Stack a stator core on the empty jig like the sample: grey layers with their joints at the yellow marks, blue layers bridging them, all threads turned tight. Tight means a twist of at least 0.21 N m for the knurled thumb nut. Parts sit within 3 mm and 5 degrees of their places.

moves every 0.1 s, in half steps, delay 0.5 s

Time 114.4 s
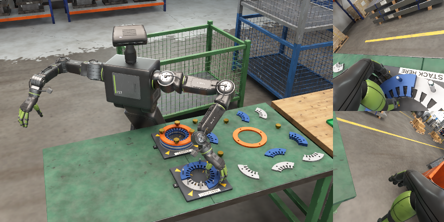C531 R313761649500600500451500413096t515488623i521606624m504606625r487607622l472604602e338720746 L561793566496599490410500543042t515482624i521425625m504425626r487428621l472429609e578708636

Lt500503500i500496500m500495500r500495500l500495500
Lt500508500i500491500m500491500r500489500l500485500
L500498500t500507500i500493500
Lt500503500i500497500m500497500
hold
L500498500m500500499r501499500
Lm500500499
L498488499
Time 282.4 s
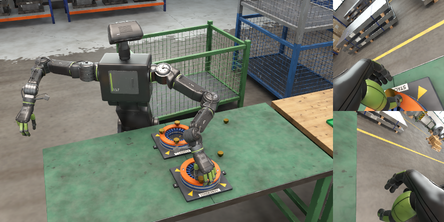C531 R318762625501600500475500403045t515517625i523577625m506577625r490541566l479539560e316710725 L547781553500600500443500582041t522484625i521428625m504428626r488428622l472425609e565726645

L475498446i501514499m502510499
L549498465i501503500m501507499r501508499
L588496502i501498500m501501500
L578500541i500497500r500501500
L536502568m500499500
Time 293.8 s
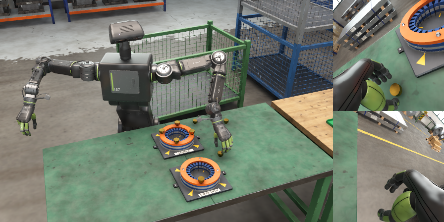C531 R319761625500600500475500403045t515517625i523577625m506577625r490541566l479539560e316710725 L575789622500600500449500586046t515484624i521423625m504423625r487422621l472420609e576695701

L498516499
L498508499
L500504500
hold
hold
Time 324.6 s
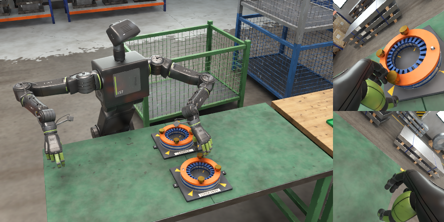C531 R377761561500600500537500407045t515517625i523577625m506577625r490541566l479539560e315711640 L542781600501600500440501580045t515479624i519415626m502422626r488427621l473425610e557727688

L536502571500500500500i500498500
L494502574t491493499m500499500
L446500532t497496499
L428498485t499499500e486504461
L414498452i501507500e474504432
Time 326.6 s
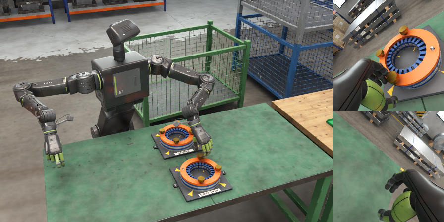C531 R376761561500600500537500407045t515517625i523577625m506577625r490541566l479539560e315711640 L542781600501600500440501580045t514479624i520415626m502422626r488427621l473425610e557727688

L536504568t495499500m500499500
L493504576r500499500e521494555
L447500534t495496500
L428498485t499499500
L414498452i501507499
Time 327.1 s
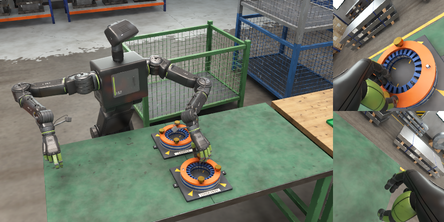C531 R374762561501600500537500407045t515517625i523577625m506577625r490541566l479539560e314711641 L545781592499600500443500582038t525481624i521429625m504428625r488428621l473425610e557727687

L424498442t501500500i502517498
L481498449i500512498m502512498r500501500
L551498465i500501500m501506499r501509499
L587498504m500501500r500503500e514486523
L580500543i500497501e526486552
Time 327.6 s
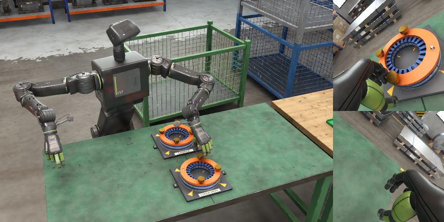C531 R376761561500600500537500407045t515517625i523577625m506577625r490541566l479539560e315711640 L542782600501600500440501580045t514479625i520415626m502422626r488427621l473425610e557727688

L536502568r500499500e527494566
L493504576t488493499e520502557
L446502535t495496499e502506510
L428498485t499499500e484508460
L416498451i501507499
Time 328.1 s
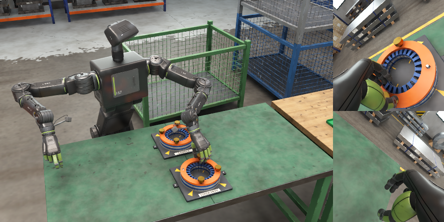C531 R374761560501600500537500407045t515517625i523577625m506577625r490541566l479539560e314710641 L545781592499600500443500582038t525481625i521429625m504428625r488428621l473425610e557726687

L422498440t501500500i503517499
L479498448i502513498m503511498
L551496465i501502500m501506499r502509499
L587496504i500498500m501501500r500503500
L580500543e526488552
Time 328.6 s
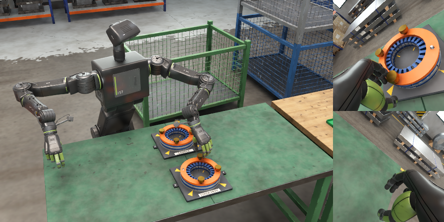C531 R376761561500600500537500407045t515517625i523577625m506577625r490541566l479539560e315711640 L542782600501600500440501580045t514479624i519414626m502423626r487427621l473425610e557727688

L538502570i500498500m500499500e527490563
L493504576e519498554
L446502532t495496499
L428498485t499499500
L414498452i501508500
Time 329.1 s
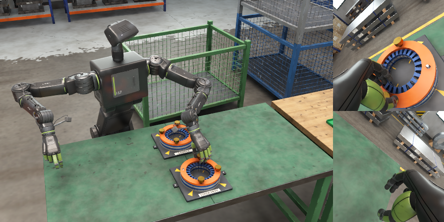C531 R374762561501600500537500407045t515517625i523577625m506577625r490541566l479539560e314711641 L545781592499600500443500582037t525481624i521429625m504428625r487428621l473425610e557727687

L422498443i503517500
L470498455i501515499m503511498
L522496474t500498500i500505500m501502499r504503499l500503499
L553494512t501491499i500504499m501500500r502502499e516486527
L544496535t501483496i499506498m500502499r501502500
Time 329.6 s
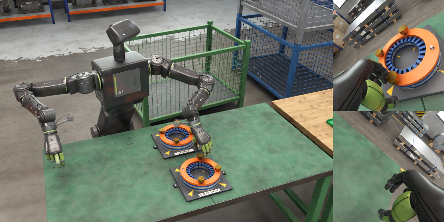C531 R376761561500600500537500407045t515517625i523577625m506577625r490541566l479539560e315711640 L542782600501600500440501580045t514479624i520414626m502422626r487428622l473425610e557728688

L525498529t500501500i500498500m500505500r500504500
Lt498502500i500498500m500500501r500507500l499503500
Lt497505501i500498500m500504500l499505500
Lm500506500r500504500l500504500
Lt501487497i499507499m500504499
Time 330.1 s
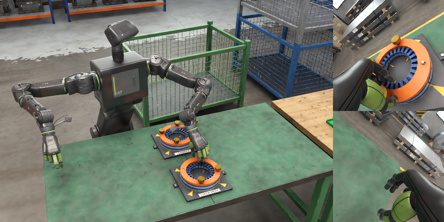C531 R374762560501600500537500407045t515517625i523577625m506577625r490541566l479539560e314711641 L542781594500600500443500582029t515473624i521434625m504425625r488425621l473428609e557727688

Lt503473492i499515497m500505498
Lt503471489i499517495m500505497
Lt502477492i499515496m500504498
L502498501t503476491i499518495m500506498r500503500l500502500
hold
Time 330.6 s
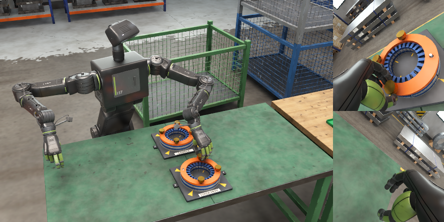C531 R375761560500600500537500407045t515517625i523577625m506577625r490541566l479539560e315711640 L545782597500600500443500582030t515475624i521430625m504431625r488433621l472432609e557727689

Lt503472489i500520494m501507498
Lt504468486i500522493m501508497
Lt505465484i499524492m501509497
L502498501500502500500
L502498501500516500500
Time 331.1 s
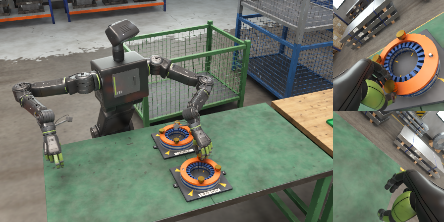C531 R375761560501600500537500407045t515517625i523577625m506577625r490541566l479539560e315711640 L544782597500600500443500582023t515470624i521430625m503433624r488436622l473434609e557727689

L502498501500532500500
L502498501500538500500
L500500500500540500500
L500500500500540500500t500465484i500525492m500507498
L497500500500538500500
L497500500500530500500t495466484i500526491m501505498
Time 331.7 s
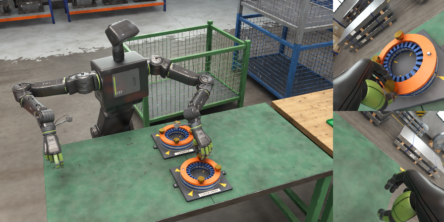C531 R375761560501600500537500407045t515517625i523577625m506577625r490541566l479539560e315711640 L545782597500600500453500588023t517470624i520430625m504434624r488437621l473434609e558726691

L497500500500520500500
L497500500500516500500
L497500500500516500500
L497500500500514500500t493467484
L497500500500514500500
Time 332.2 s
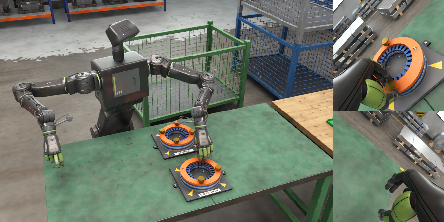C531 R375761561500600500537500407045t515517625i523577625m506577625r490541566l479539560e315711640 L545781597500600500484500599021t522469623i521430626m503436624r488437621l473434609e560725694

L496500499502516501500
L497500500502516501500t492467484
L497500500500516500500
L497500500500516500500
L497500500500516500500t491467484
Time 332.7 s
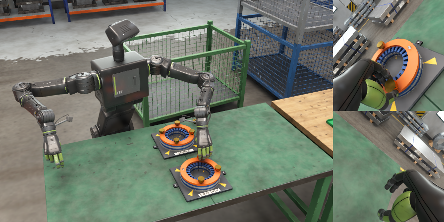C531 R375761561500600500537500407045t515517625i523577625m506577625r490541566l479539560e315711640 L545781597500600500496500600021t521469623i521430626m504435624r488437621l473434609e560724695

L500498503500500500500
hold
Lt490467484
hold
hold
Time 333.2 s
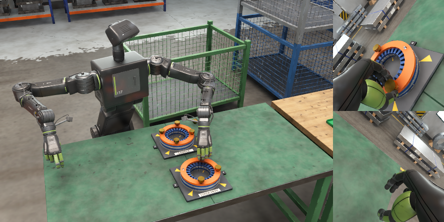C531 R375761561500600500537500407045t515517625i523577625m506577625r490541566l479539560e315711640 L545781597500600500509500600021t521469623i521430626m504435624r488437621l473434609e560724695

Lt492468486i499525492
L500498500t495485495i500512497m501503499
Lt500501500i500499500m500499500
Lt500502500i500497500m500497500r500497500l500497500
Lt499503500i500496500m500496500r500495500l500495500
Lt497512500i500490500m500489500r500487500l500488500
Lt495514500i499494500
Lt496510500i499499499m500494500r500492500l500492500
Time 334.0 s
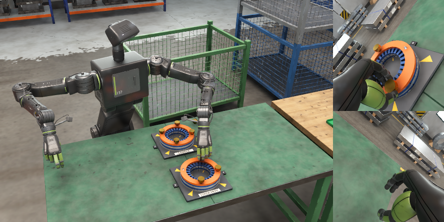C531 R375761561501600500537500407045t515517625i523577625m506577625r490541566l479539560e315711640 L545781597500600500505500600024t520470624i522429626m504434625r488437621l473434609e560724695

Lt498503501i499502500
L502496504m501500501
Lt499499500
L502480504
L499456507
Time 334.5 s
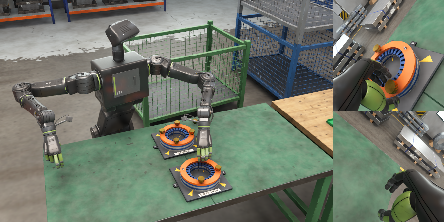C531 R375761560500600500537500407045t515517625i523577625m506577625r490541566l479539560e315711640 L545781597500600500506500600046t517483624i521421626m503423625r488424622l473422609e560724695

L499440526500502500500
L501438554500506500500
L502456581500510500500
L500484598500512503500
L502502605500512503500
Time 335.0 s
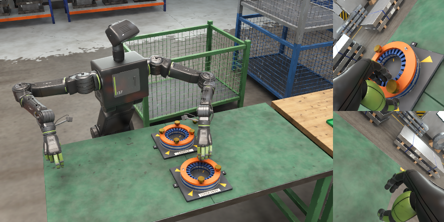C531 R375761560500600500537500407045t515517625i523577625m506577625r490541566l479539560e315711640 L545777597500600500506500600046t515484624i521423626m504422626r488422622l472420609e560723695

L502510608502514501500
L501510606500514500500
L501508606500512500500
L501508606502512501500
L501510606502514501500
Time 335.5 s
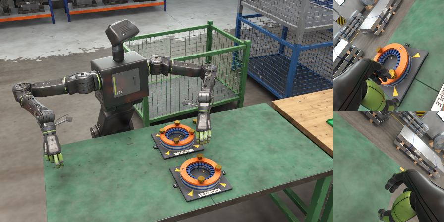C531 R375761561501600500537500407045t515517625i523577625m506577625r490541566l479539560e315711640 L545768619500600500515500599046t515484624i521423626m504422626r488422622l472420609e564718716

L501510606502514501500
L501508606502512501500
L501508606502512501500
L501510606502514501500e448468582
L500510603502514501500e442470576
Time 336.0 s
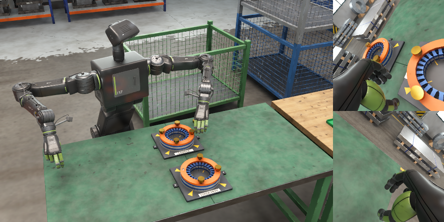C531 R375761561501600500537500407045t515517625i523577625m506577625r490541566l479539560e315711640 L545771648500600499528500596046t515484624i521423626m504422626r488422622l472420609e559712745

L500510603500512500500
L500514603503514500500
L501518599503514500500
L502534584501510498500
L502554562500508500500
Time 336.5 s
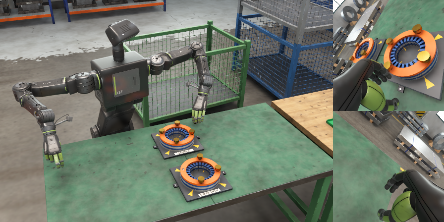C531 R375761561501600500537500407045t515517625i523577625m506577625r490541566l479539560e315711640 L545773677500600499539501592046t515484624i521423626m504422626r488422622l472420609e545702768

L503560537502506501500
L501554514503504500500
L502534501
L501514498
hold
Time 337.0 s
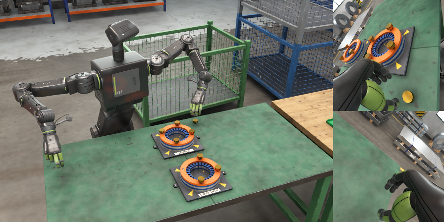C531 R375761561501600500537500407045t515517625i523577625m506577625r490541566l479539560e315711640 L545781701500600499548501588046t515484624i521423626m504422626r488422622l472420609e532697780

hold
hold
hold
hold
L502500494
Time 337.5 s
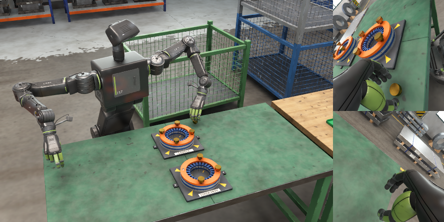C531 R375761561500600500537500407045t515517625i523577625m506577625r490541566l479539560e315711640 L545789703500600500549500587046t515484624i521423626m504422626r488422622l472420609e535699778

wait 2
L501500498
L500514497
L498526496
L498528499
L500524500
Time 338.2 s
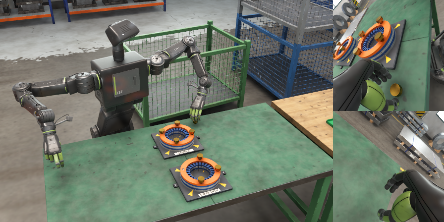C531 R375761561501600500537500407045t515517625i523577625m506577625r490541566l479539560e315711640 L545789703500600500549500587046t515484624i521423626m504422626r488422622l472420609e535699777

L500516500
L501510498
hold
hold
Lt500494500i500507500m500506500r500506500l500507500
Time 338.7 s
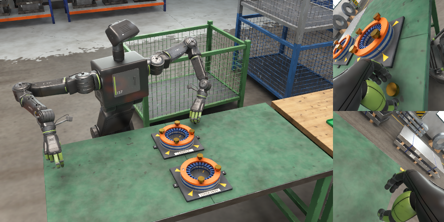C531 R375761561501600500537500407045t515517625i523577625m506577625r490541566l479539560e315711640 L545795703500600500549500587046t515484624i521423626m504422626r488422622l472420609e537700776

Lt500488500i500513500m500512500r500512500l500513500
Lt500488500i500513500m500513500r500512500l500513500
Lt500490500i500507500m500506500r500505500l500505500
Lt500500499i500503499m500501499r500507500l500506500
Lt501491498i500507498m500502499
Lt502483495i500511497m500505498
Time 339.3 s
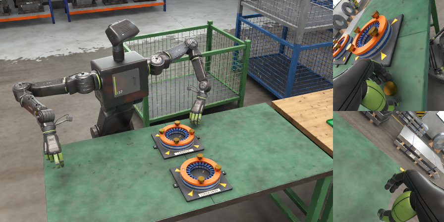C531 R375761561501600500537500407045t515517625i523577625m506577625r490541566l479539560e315711640 L545797703500600500549500587039t515481624i521427626m504426626r488426622l472424609e539701775

Lt502476493i500513496m500506498
L501496498t502478493i499513496
L501482498t502478493i499515495m500508497r500502500l500502500
L498462499
L498436496500498500500e469490523
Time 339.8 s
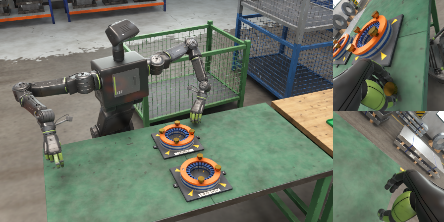C531 R375761561501600500537500407045t515517625i523577625m506577625r490541566l479539560e315711640 L545797703500600500549500587026t515475624i521434626m504434626r488439622l472437609e539701775

L499416489500496500500
L495412469499490502500
L491422447499484502500
L489446421500476500500
L486470403500470500500
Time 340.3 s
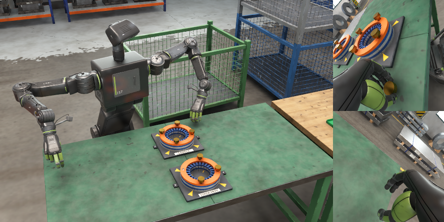C531 R375761561500600500537500407045t515517625i523577625m506577625r490541566l479539560e315711640 L545791702500600500549500587024t515473624i522434626m504434625r488441622l472440609e535699778

L483488395499468502500
L480496392499468502500
L480498392499466502500
L480496392499466502500
L479498389497466500500
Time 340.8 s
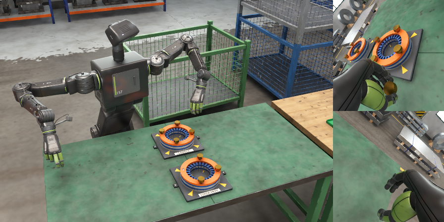C531 R375761561501600500537500407045t515517625i523577625m506577625r490541566l479539560e315711640 L542772689501600501536499593024t515473624i522434626m504434625r488442622l472440609e537697775

L479498389498464499500
L481496391498464499500e543558371
L481496391498466499500e532550366
L481498391500466500500e518544360
L480500392500466500500
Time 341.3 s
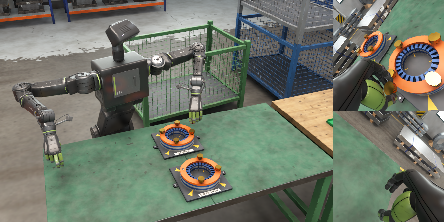C531 R375761561500600500537500407045t515517625i523577625m506577625r490541566l479539560e315711640 L537771660500600501506499600024t515473624i522434626m504434625r488442622l472440609e556710753

L480498395498466499500
L480498395498466499500
L480498395500466500500
L481496396500466500500
L481496396498466499500
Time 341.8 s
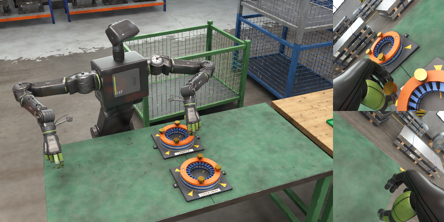C531 R375761561500600500537500407045t515517625i523577625m506577625r490541566l479539560e315711640 L532771629500600500473500596024t515473624i522434626m504434625r488442622l472440609e563724715

L481496396498466499500e439496387
L483498401498468499500
L484502409498470499500
L490516438498480499500
L496528470498490499500
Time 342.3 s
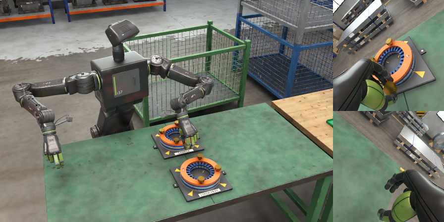C531 R375761560500600500537500407045t515517625i523577625m506577625r490541566l479539560e315711640 L526771599499600500443499582024t515473624i522434626m504434625r488442622l472440609e553730680

L504524493
hold
hold
hold
hold
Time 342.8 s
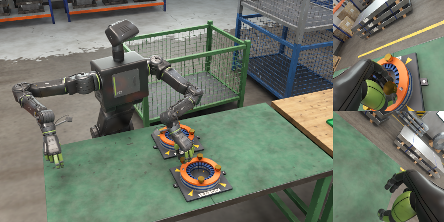C531 R375762560501600500537500407045t515517625i523577625m506577625r490541566l479539560e315711640 L521774576500600500425500566024t515473624i522434626m504434625r488442622l472440609e537730661

hold
L499496504
L499496507
hold
hold
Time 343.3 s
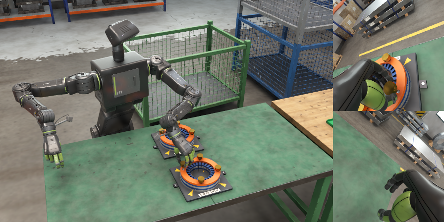C531 R375761560501600500537500407045t515517625i523577625m506577625r490541566l479539560e315711640 L522777575500600500424500565024t515473624i522434626m504434625r488442622l472440609e537731660

hold
L502508501
L501518498502500501500
L503514500
hold
hold
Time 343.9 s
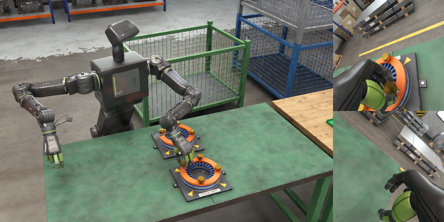C531 R375761560500600500537500407045t515517625i523577625m506577625r490541566l479539560e315711640 L522776576500600500424500565024t515473624i522434626m504434625r488442622l472440609e537731661

L500496503
hold
L499498502
L499502502501500498500
L500504503
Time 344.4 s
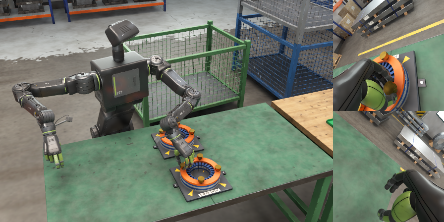C531 R375761560500600500537500407045t515517625i523577625m506577625r490541566l479539560e315711640 L522779575499600501424499565024t515473624i522434626m504434625r488442622l472440609e537732661

L502504504
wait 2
L499500520499500502500t501489497i499508498m501504499
L492500533497500500500t499500500i500501500m500501500
L472502523t499504500i500500499m500499499r500498500l500498500
L449502504t499508501i499502499m500499499r500495500l500495500e476500479
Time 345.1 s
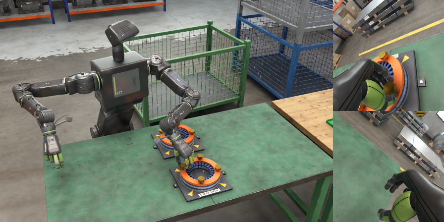C531 R375761560501600500537500407045t515517625i523577625m506577625r490541566l479539560e315711640 L522781575500600502424499565023t515473624i522435626m504434625r488442622l472440609e536732660

L439502473t500508500i498502498m501500498r500487500l500490500e453492457
L447502449t500505500i498505498m502508497r500488500l500490500
L492500448i498503499m501512497r501493499l500491500
L552502474t500500501i499500500m500509498r503505498
L582500521m500501500r502503499
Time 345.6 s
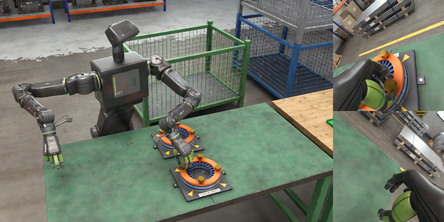C531 R375762560500600500537500407045t515517625i523577625m506577625r490541566l479539560e314711641 L521780577501600499424501565031t515472624i523425627m503427627r488441622l472439609e538733662

L567498560r501501500
L518498577m500498501
L475500568t491494499e525508529
L439500519t496496499e485504487
L432500468t499499499e454498455
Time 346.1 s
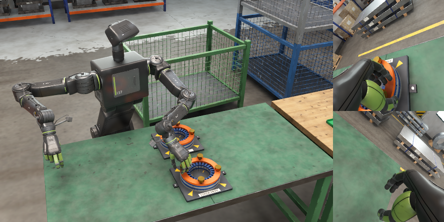C531 R374762560501600500537500407045t515517625i523577625m506577625r490541566l479539560e314711641 L521781569500600501424500565035t515479624i521428625m504430624r487426621l472426609e534732658

L427498437i501507500
L438498431t501501500i503515499
L497498452m502512498r501503500
L561498484i501501500m501504499r502509499
L587496528i500498501r500502500
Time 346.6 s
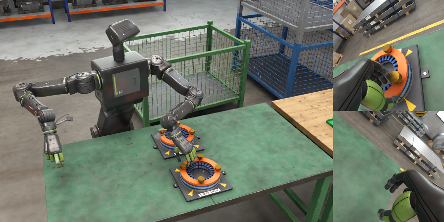C531 R376761561500600500537500407045t515517625i523577625m506577625r490541566l479539560e315710640 L521781581501600500423501563040t514478624i518418626m504428625r488427621l472425609e537733662

L568500559m500499500e562500554
L517502573
L472502566t491492500
L436500519t497496500
L431498469
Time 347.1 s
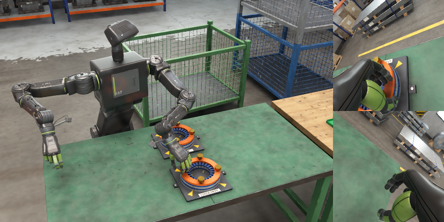C531 R374762560501600500537500407045t515517625i523577625m506577625r490541566l479539560e314710641 L521781569500600501424500565035t515479624i522429625m504429625r488428621l472425609e534732659

L427498437i501507499
L438498431t501500500i501515499
L495498451i500508499m502512499
L560496483i500501500r502509499e515488507
L587496525i500498500m500501500r501503500e551492539
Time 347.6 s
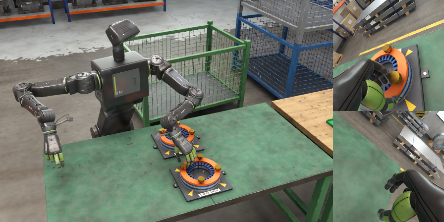C531 R376761561500600500537500407045t515517625i523577625m506577625r490541566l479539560e315711640 L521781581501600500423501564041t514478625i519417626m504428625r487427621l472425609e537734662

L568500559m500499500r500501500e562502557
L515502574500500500500t495499500r500499500
L472504569t488494499
L437502517
L431498469t499499500
